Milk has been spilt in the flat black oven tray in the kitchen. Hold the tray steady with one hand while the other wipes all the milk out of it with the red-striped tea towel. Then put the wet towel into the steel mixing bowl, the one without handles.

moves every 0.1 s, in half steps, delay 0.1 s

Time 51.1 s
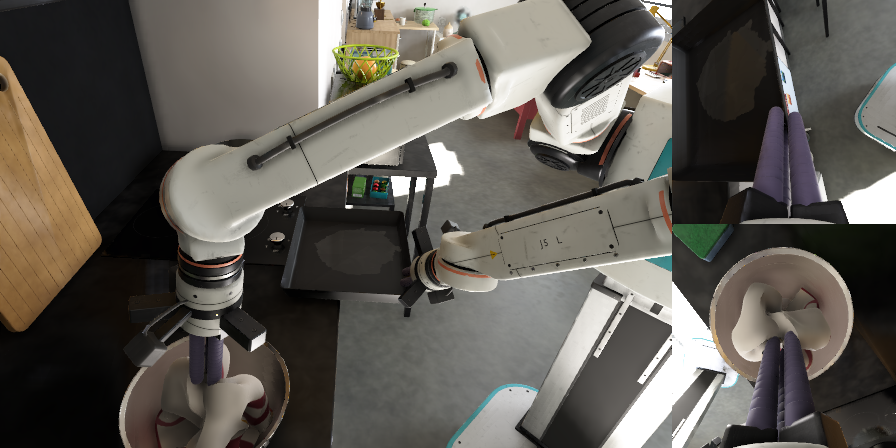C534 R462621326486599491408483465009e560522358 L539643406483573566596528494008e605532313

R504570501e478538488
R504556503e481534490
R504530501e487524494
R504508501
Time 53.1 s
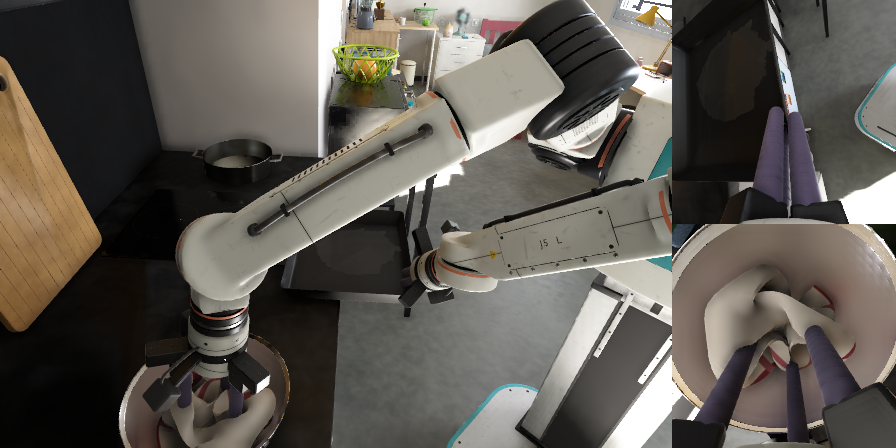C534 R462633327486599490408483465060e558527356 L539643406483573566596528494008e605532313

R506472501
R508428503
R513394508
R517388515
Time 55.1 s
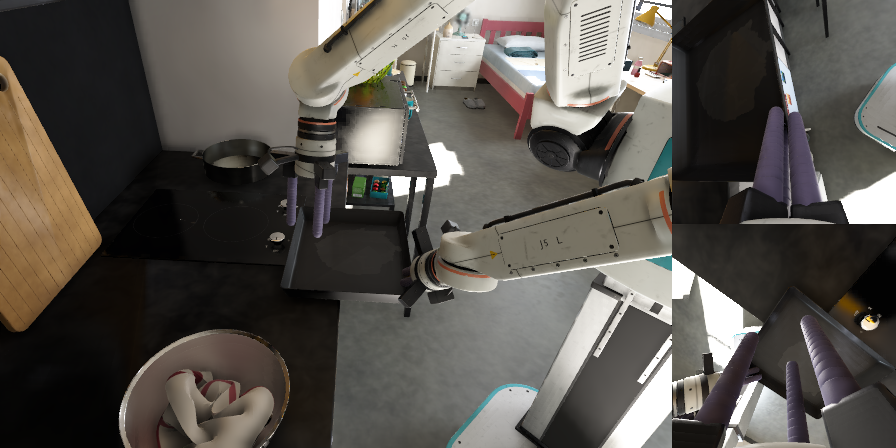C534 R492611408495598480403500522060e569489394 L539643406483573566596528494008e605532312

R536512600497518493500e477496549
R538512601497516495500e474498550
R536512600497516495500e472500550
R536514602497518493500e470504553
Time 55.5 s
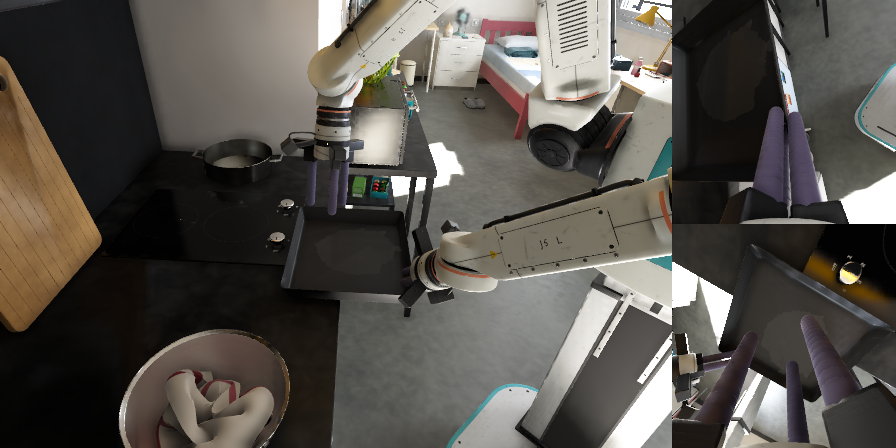C534 R499614428496597477406505534060e567488403 L539642406483573566596528494008e605532312

R536514602497518493500e469508555
R536514600497516495500e471510558
R536518600497516495500e462516550
R535522598495520493500e456524551
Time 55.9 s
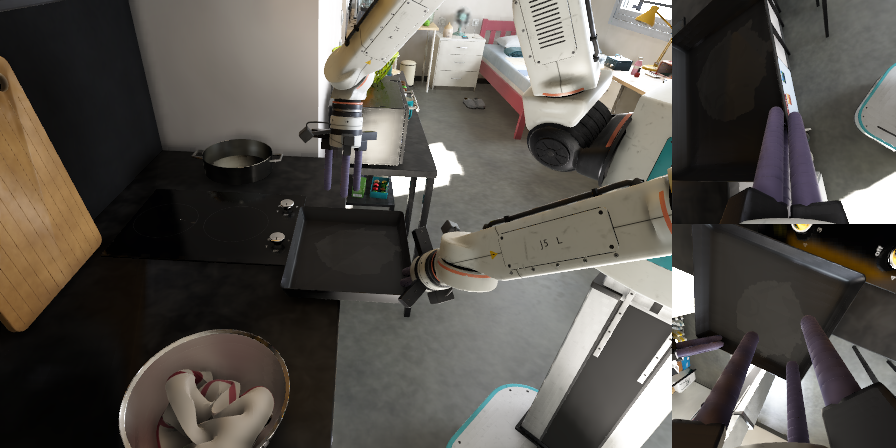C534 R506618450497596473411510545060e561488416 L539643406482573566596528494008e605532312

R529542576497516493500e453528554
R519574538e448536549
R510570510502502500500e457532533
R504534499
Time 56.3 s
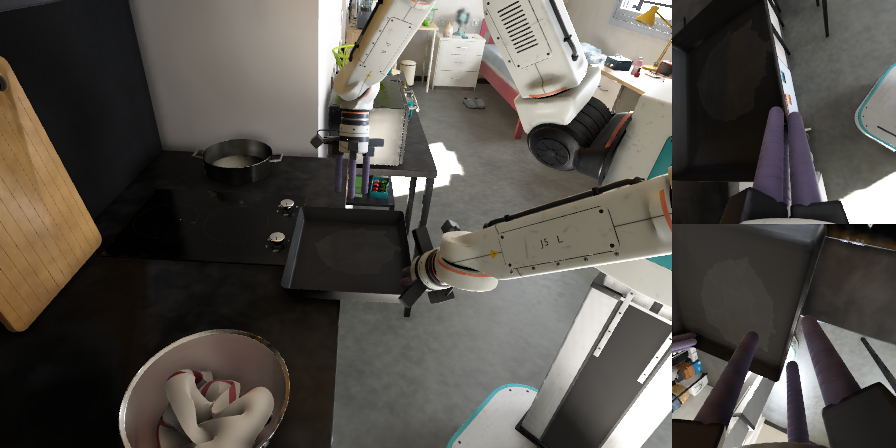C534 R511631464498596471416515553060e550495430 L538643406482573566596528494008e605532312

hold
R504496499
hold
R502508500500500500464
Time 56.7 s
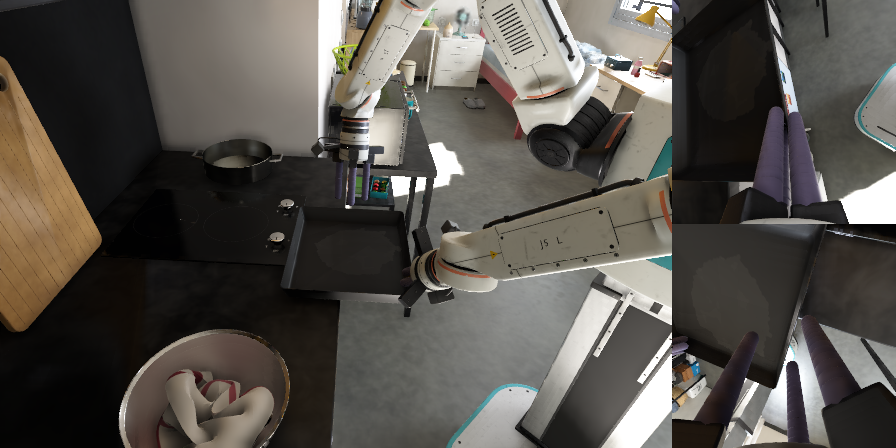C534 R512632464498596472416514553060e550495430 L539642406483573566596528494008e605532312

R499526496
R499538494
R499540494
R499536496
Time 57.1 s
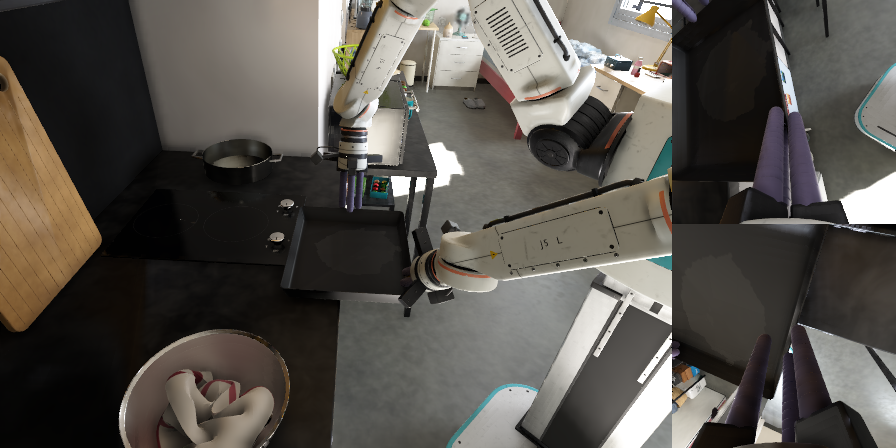C534 R511640463498596472416514553024e546499433 L538643406483573566596528494008e605532312

R501528496
R503520496e483518505
R503518496
R503512496
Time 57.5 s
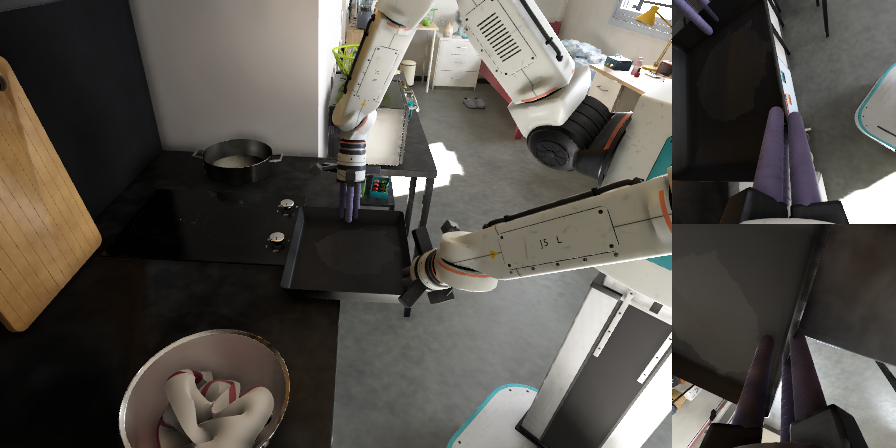C534 R510646462498596472416514553024e543502435 L539643406482573566596528494008e605532312

hold
R504500501
hold
hold
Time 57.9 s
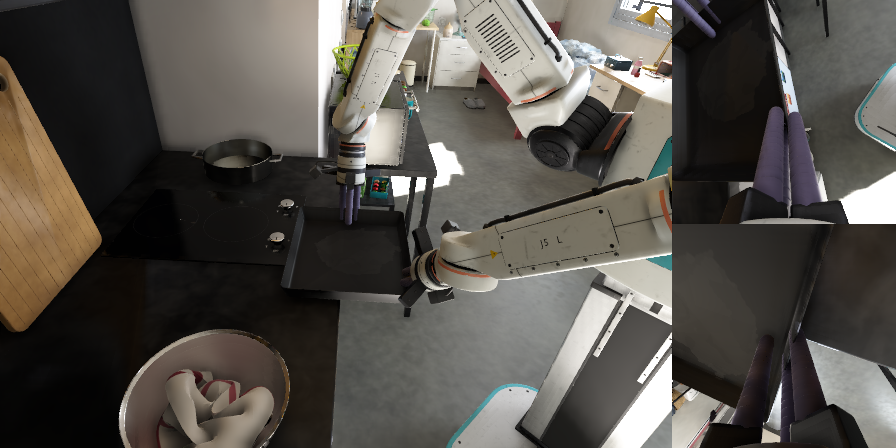C534 R510646462498596472416514553024e543502436 L539643406482573566596528494008e605532312

R506502501500500500490
R506504501500500500490
R508504501500500500490
R506504503502500500482
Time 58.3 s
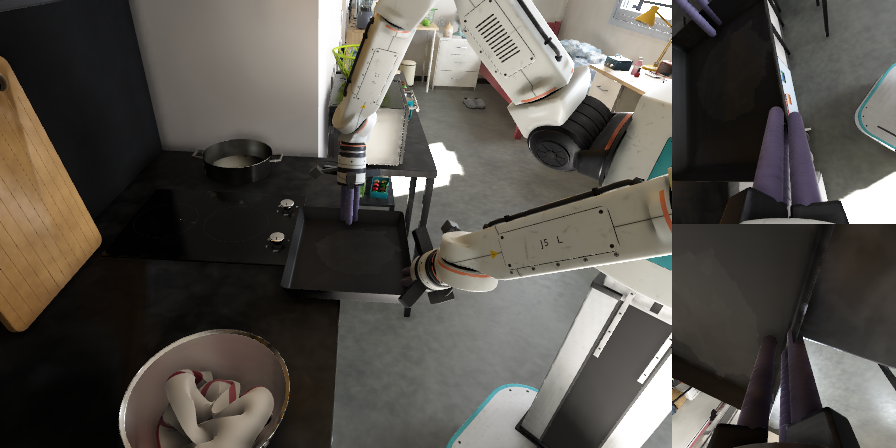C534 R511646462498596471416514553014e543502436 L539643406482573566596528494008e605532312

hold
hold
R502506502
hold
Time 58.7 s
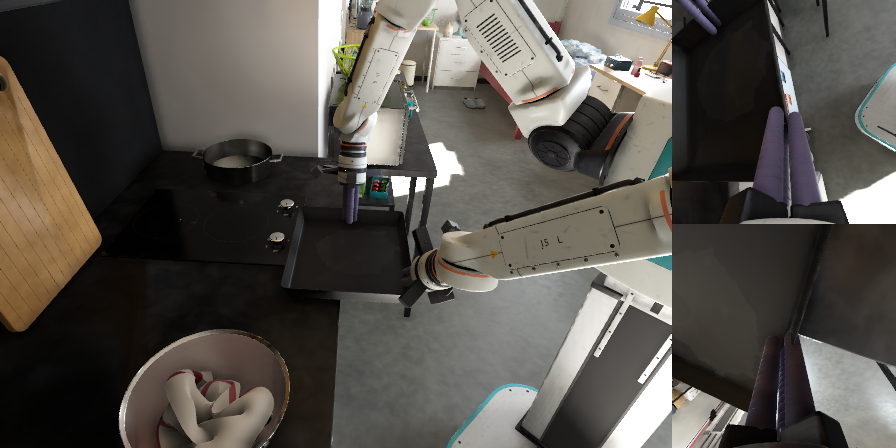C534 R511646462498596472416514553009e543502436 L539642406482573565596528494008e605532312

hold
L502498498500500500527
hold
hold
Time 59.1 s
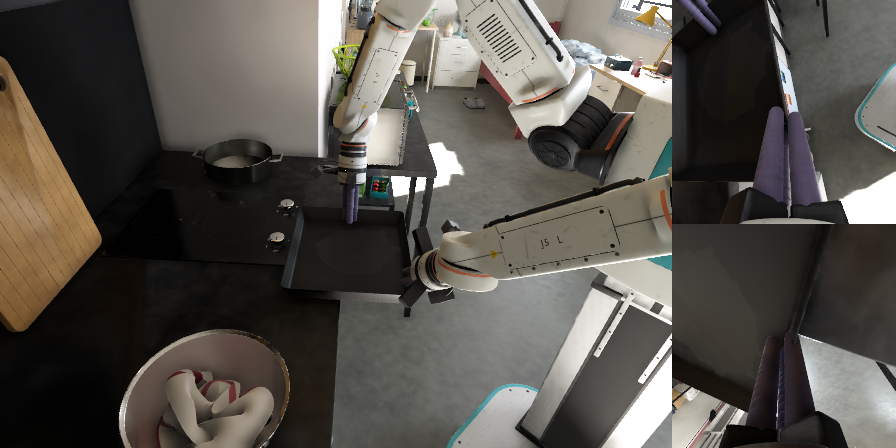C534 R511646462498596472416514553009e543502436 L539642406482573566596528495025e605532312

hold
hold
hold
L506480501
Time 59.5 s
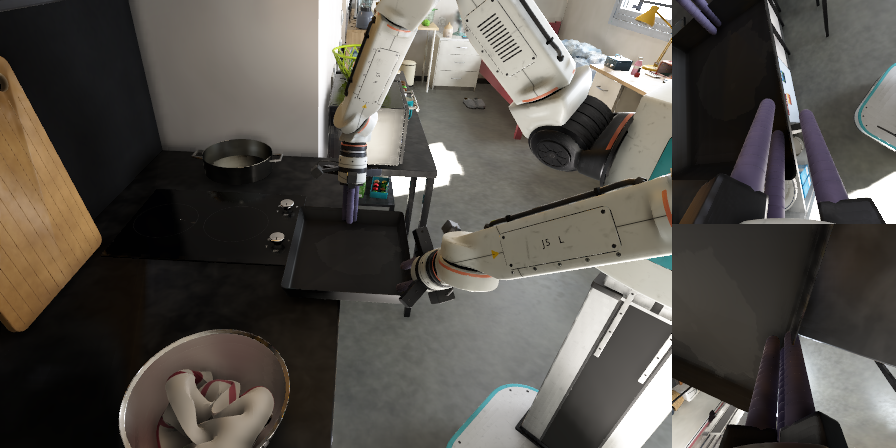C534 R511646462498596472416514553009e543502436 L539642406482573565596528494035e605532312

L516446501
L523422498
L525416498
R502498500498500500500 L525418495
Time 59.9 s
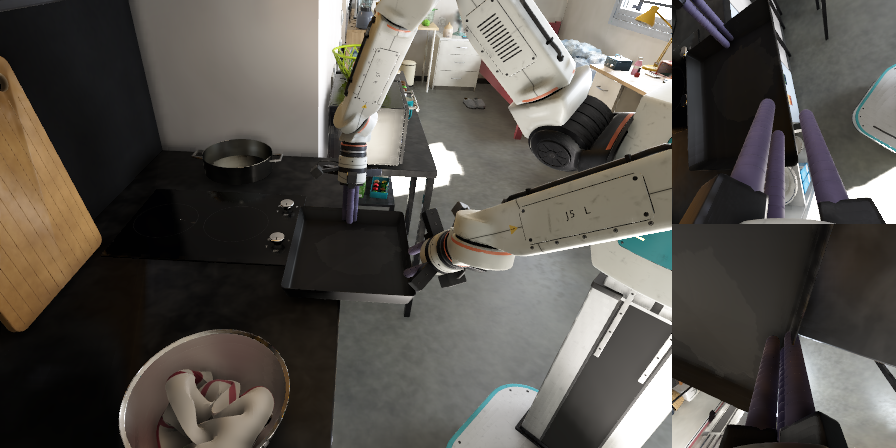C534 R511646462498596472416513553009e543502436 L543628405482574565596528495035e611520312

R502484500494500499500 L530422483
R502460498492500501500 L537428466
R505430497e529470485 L546438448
R507420497e529470477 L552444436
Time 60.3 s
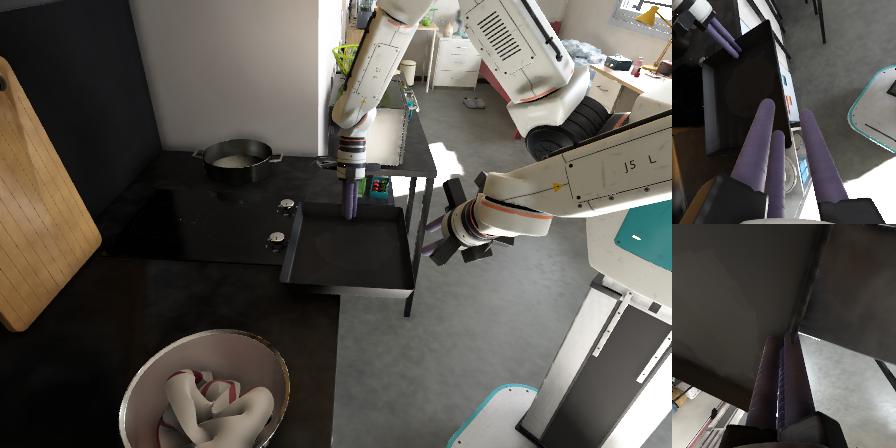C534 R510641462498596471416515553009e545501435 L548614400482574565596528495035e620510308

R505432497 L551450432
R502458498 L547454433e560476450
L545456435
L534466449
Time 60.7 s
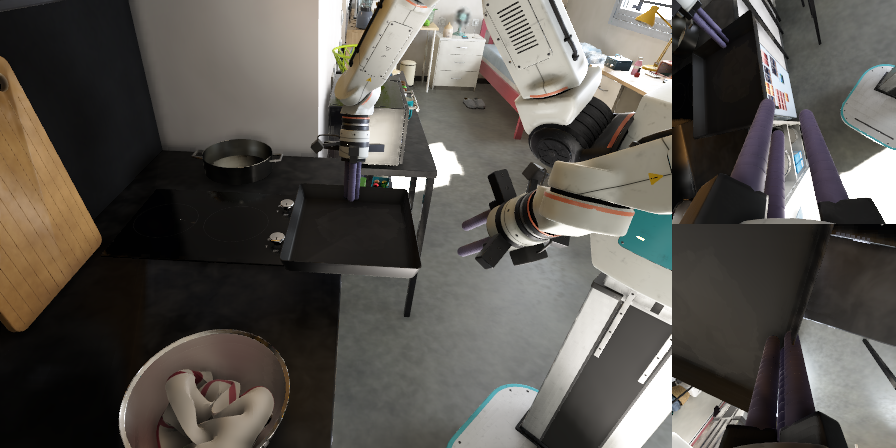C534 R511630462498596471416514553009e551495429 L559603385482573566596529495035e635502297

L517482477
R504494499494500501500
hold
R504496499492500501500
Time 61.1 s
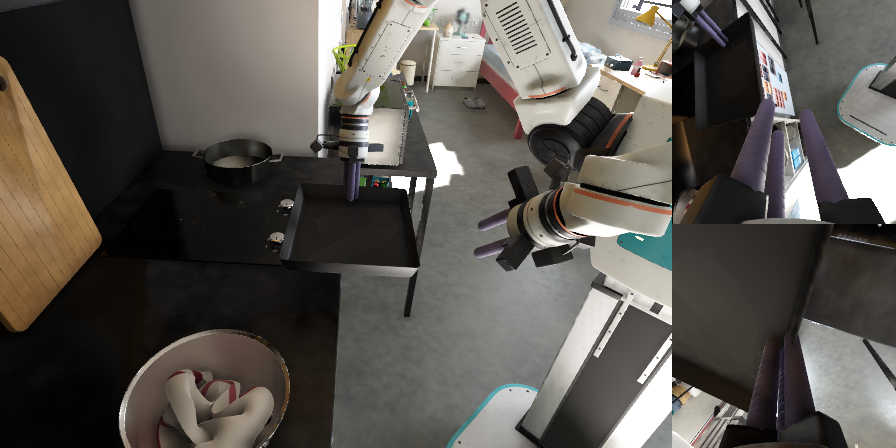C534 R511630462498595470416515553009e551495430 L562600380482573565596528494035e642499292

hold
hold
hold
L504500499
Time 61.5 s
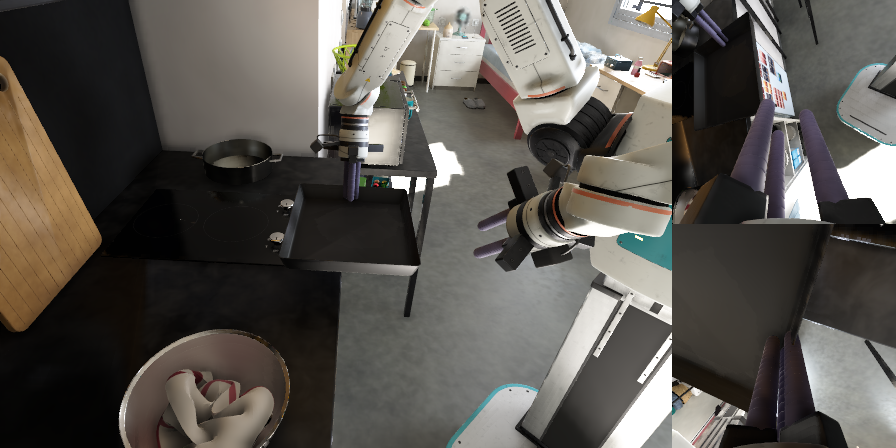C534 R511630462498595469416515552009e551495430 L562600380482574565596528494035e642499292

R502494498
hold
L504498499
hold
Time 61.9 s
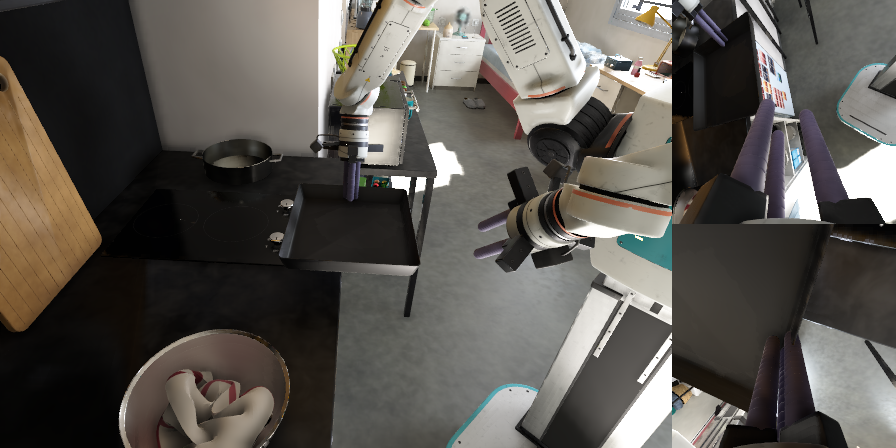C534 R511630462498595469416515553009e551495430 L562600380482574565596528494035e642499292

hold
R504496501492504497500
R501498504491508494500
R498496510494512497500
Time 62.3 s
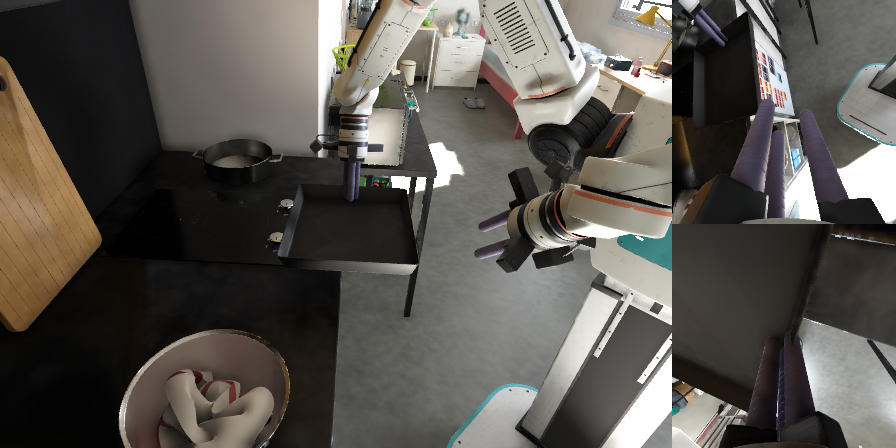C534 R511630462499595468418518554009e551495431 L562600380482573565596528494035e642499292

R497494514496518501500
R497492516496526501500
R493492517496532501500
R486492520498532502500e492504497
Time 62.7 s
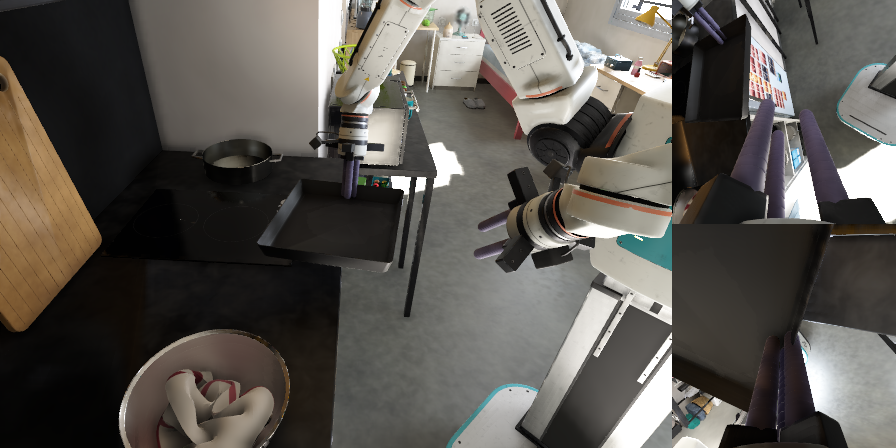C534 R509630466493595469430518569009e550496433 L562600380482574565596528494035e642499292

R480494521498532502500e489506494
R470494519498534502500e491506502
R462494519497534504500e492506509
R458494519495534503500e490508508
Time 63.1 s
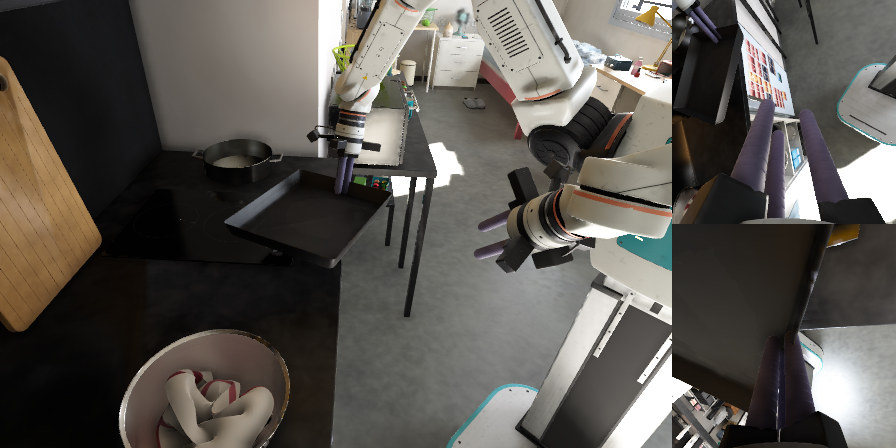C534 R502630471485595473451516586009e548497431 L562600380482574565596528494035e642499292

R452494518495534503500e486510508
R446494515497534504500e487510502
R441494509497534504500e486510497
R440494505497534506500e485512495
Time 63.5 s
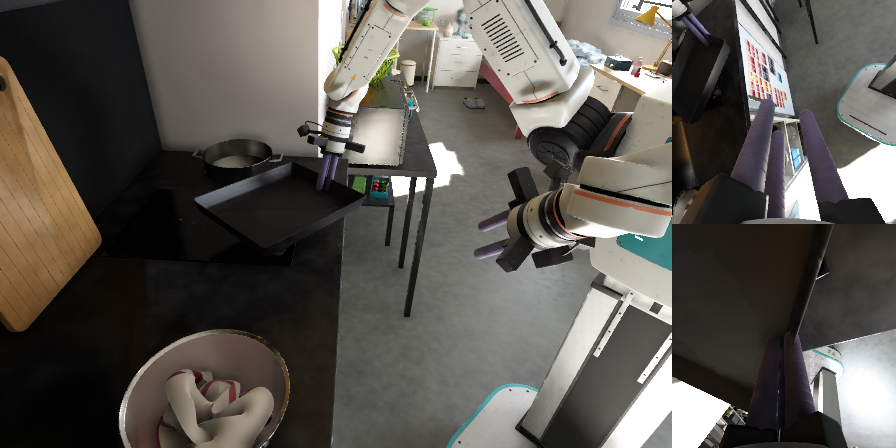C534 R492630474479595478473516595009e545500430 L562600380482574565596528494035e642499292

R437492501497532506500e485512493
R435494498497532506500e484514489
R436494494497534508500e483516485
R439494489497534508500e485516481
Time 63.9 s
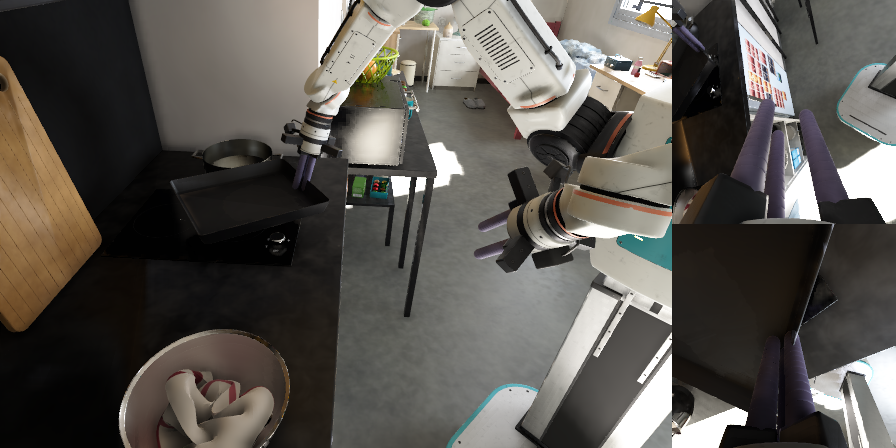C534 R475631474473595486503516599009e539505424 L562600380482574565596528494035e642499292

R440494485497534506500e484516477
R443494479497534506500e485518471
R446494476497534506500e486518467
R452494473497532508500e488518465
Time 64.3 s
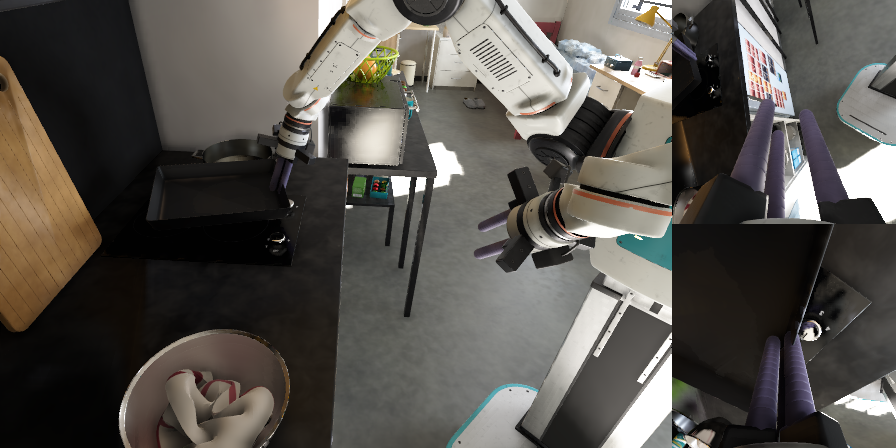C534 R462631470470595494530516594009e535510416 L562600380482574565596528494035e642499292

R456492474497530508500e490518464
R464498477497526506500e491520470
R471504480499520506500e490520478
R480512486499514506500e490518488
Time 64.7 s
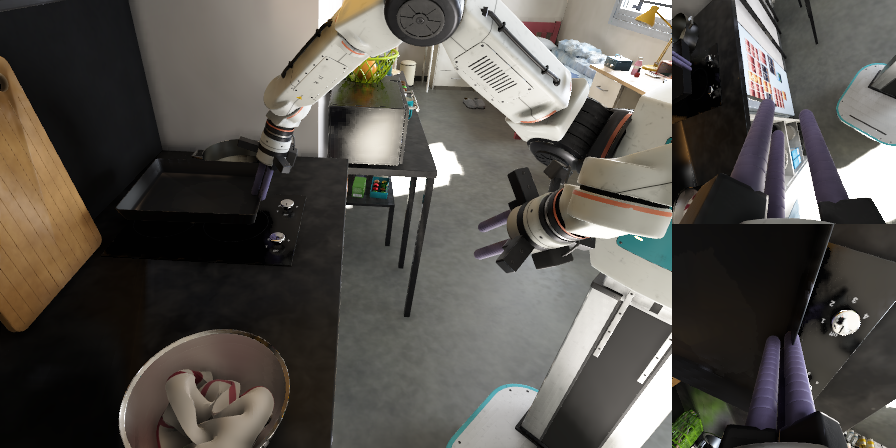C534 R453632465468595499549517586009e532516408 L562600380482574565596528494035e642499292

R489518492499508504500e489518496
R494524497498502502500e487518504
R500528498e486518508
R502528500499500504500e488516508
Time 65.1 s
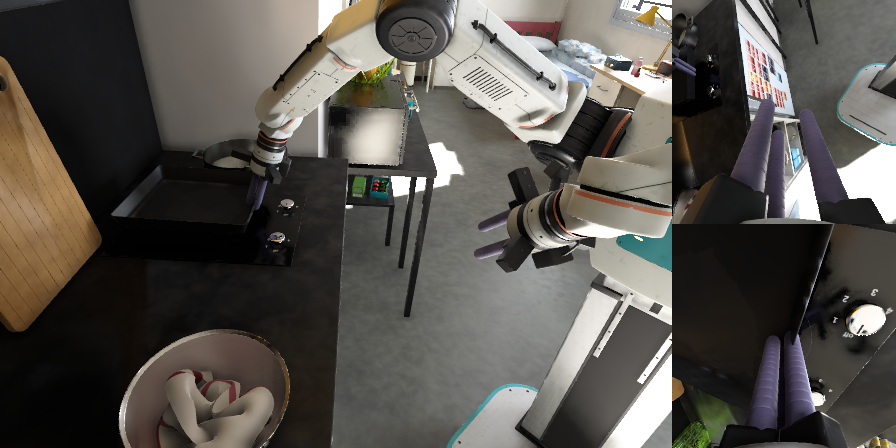C534 R452639464470595499552517584009e529521408 L562600380482574565596528494035e642499292

R502524500e490512508
R502516498500500502500e491514504
R504508501500500498500e492514501
R504500501e496508499
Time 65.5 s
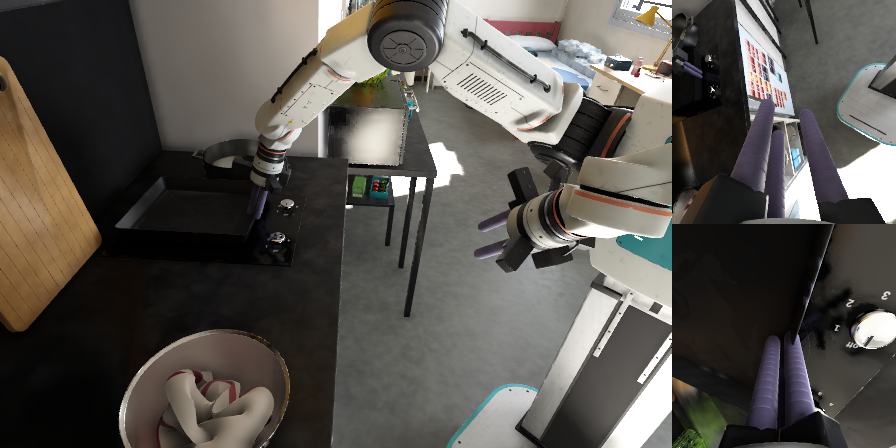C534 R452644464472596500553515584009e526524408 L562600380482574565596528494035e642499292

Re500502502
R502494498500500502500e499500504
Re499500504
Re499502504
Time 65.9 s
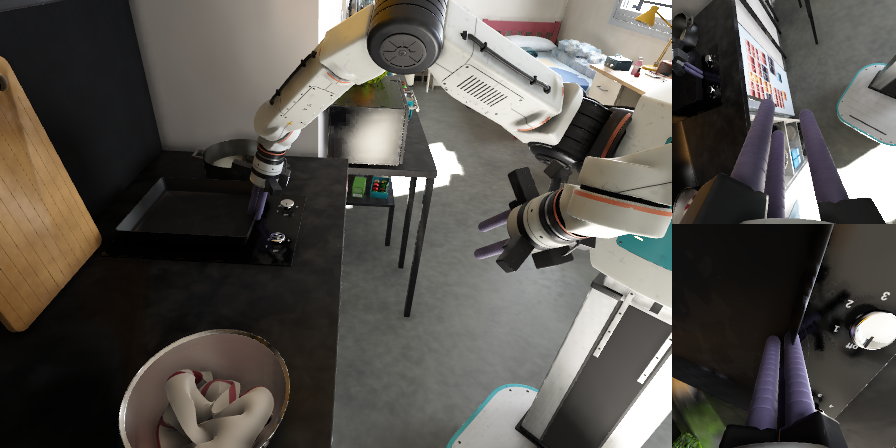C534 R452644464472596501553514584009e526524408 L562600380482574565596528494035e642499292

Re499502504
Re497502504
R502498500502500500521e497500504
hold
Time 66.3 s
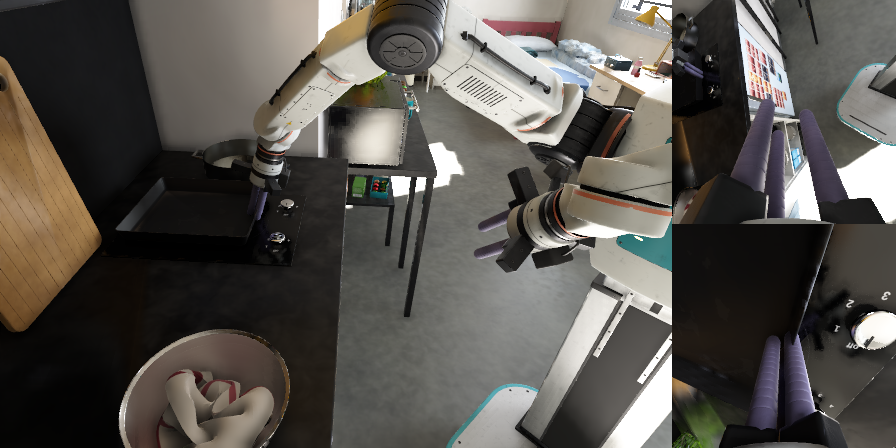C534 R452645464473596501553514584009e526524408 L562600380482574565596528494035e642499292

hold
hold
R510498500
R516472499
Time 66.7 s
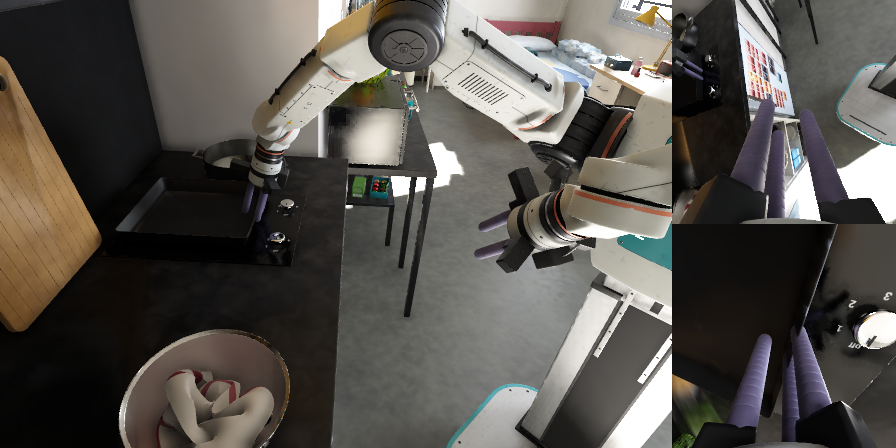C534 R451644464472596502553514584030e527523409 L562600380482574565596528494035e642499292

R523438498
R527422499e532460480
R531420498e533462478
R541422497500500500500e539458477
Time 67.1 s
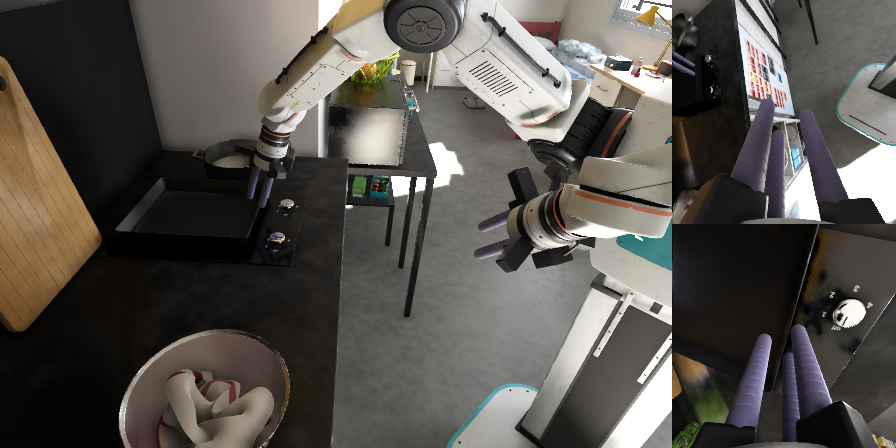C534 R456631464472596502553514584030e532516406 L562600380483574565596528494035e642499292

R549422499e545454478
R553422498e547456476
R553426498e547462476
R535454498
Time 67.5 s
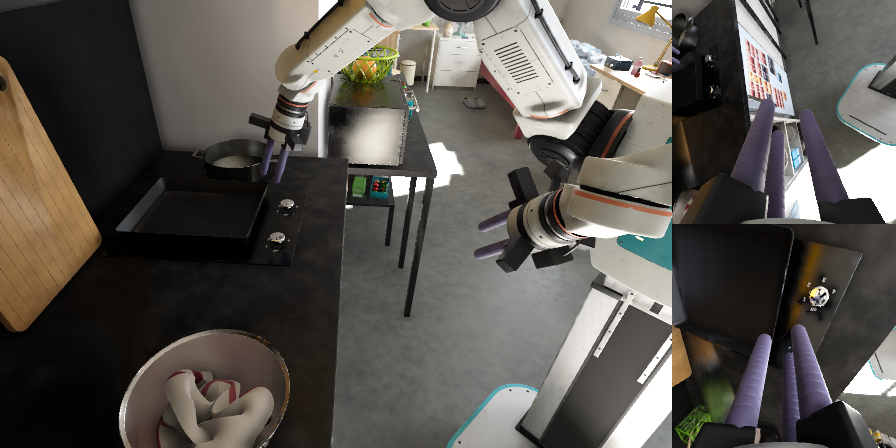C534 R467613463471596502553514584030e545503400 L562600380483574565596528494035e642499292

hold
R502500500
hold
hold
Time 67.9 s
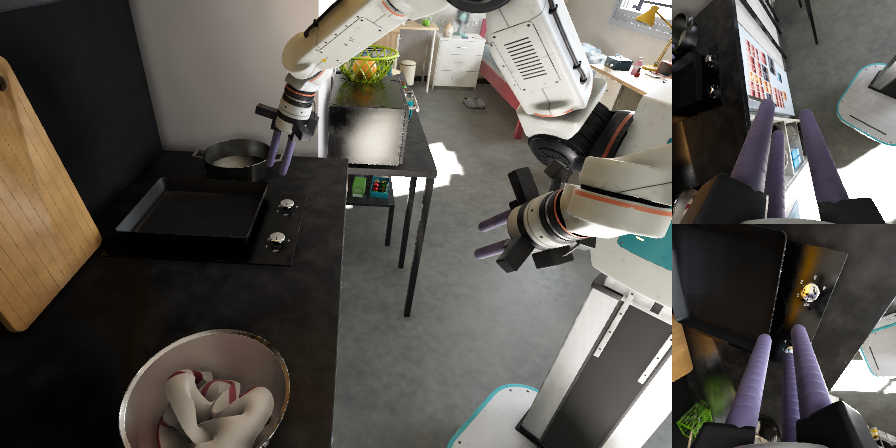C534 R468611463472596502553514584030e546502400 L562600380482574565596528494035e642499292

hold
R506494499
hold
R502496500
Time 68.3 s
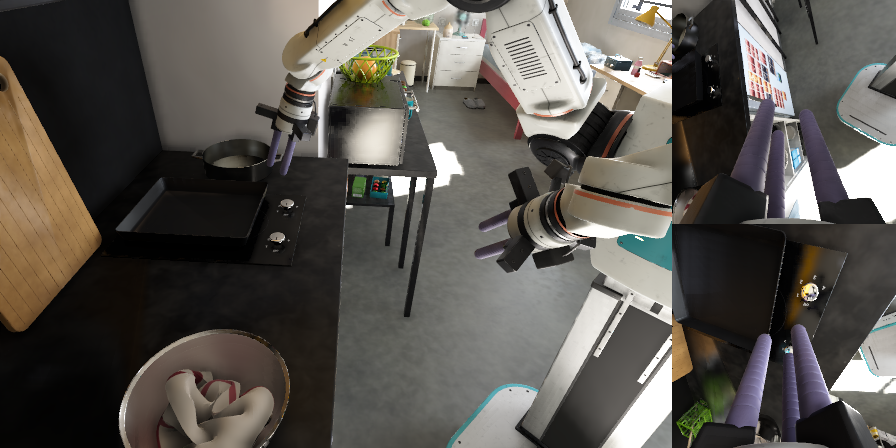C534 R469611463472596502553514584030e547502399 L562600380482574565596528494035e642499292

hold
hold
L504498501
hold
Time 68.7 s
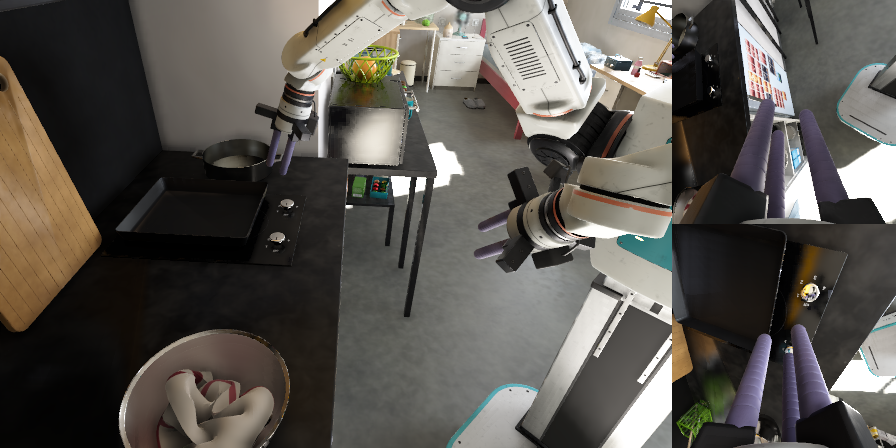C534 R468611463472596502553514584030e547502400 L562600380482574565596528494035e642499292

hold
hold
hold
hold
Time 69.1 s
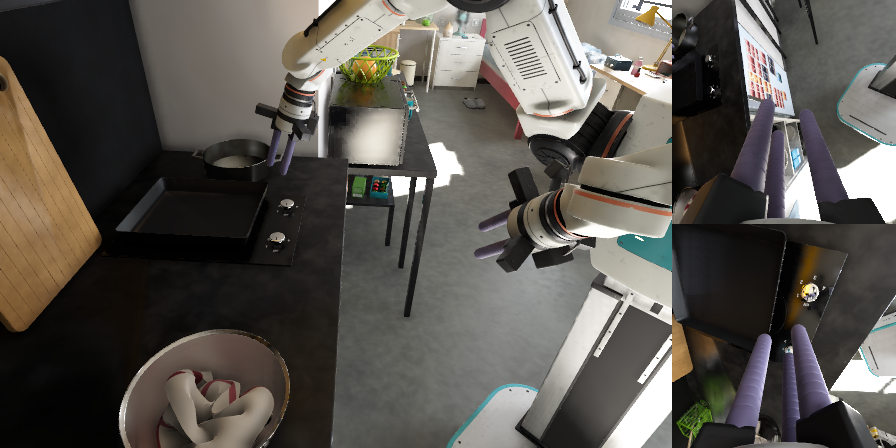C534 R468611463472596502553514584030e547502400 L562600380482574565596528494035e642499292

hold
hold
hold
hold
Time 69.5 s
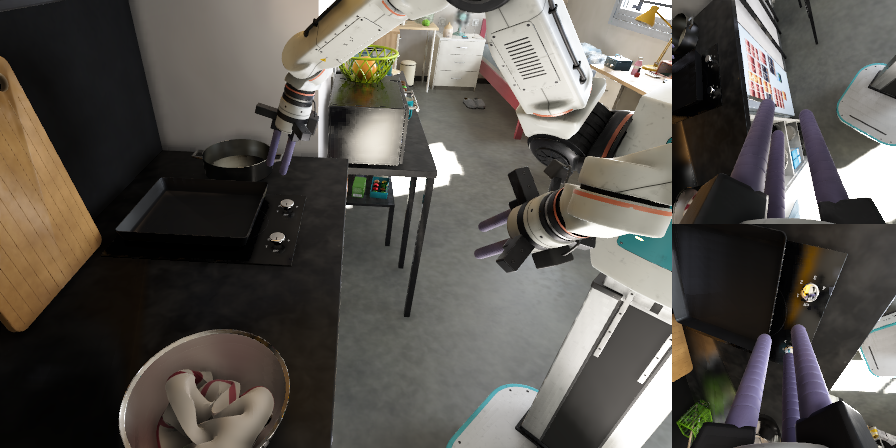C534 R468611463472596502553514584030e547502400 L562600380482574565596528494035e642499292

hold
hold
hold
hold
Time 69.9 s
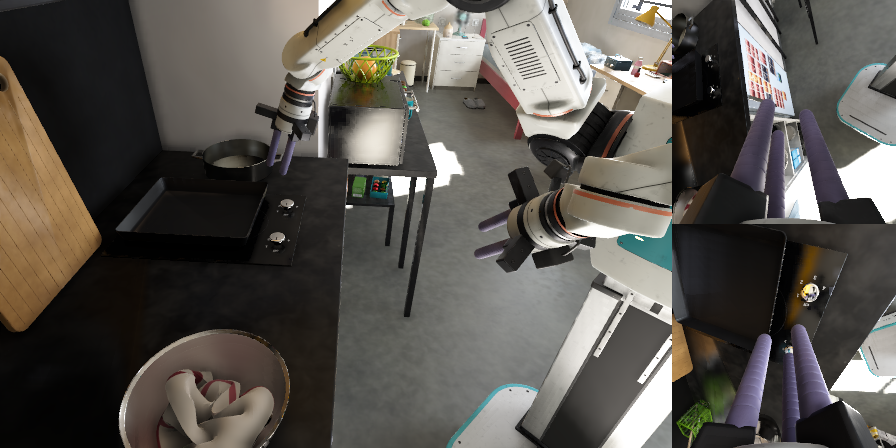C534 R468611463472596502553514584030e547502400 L562600380482574565596528494035e642499292

done
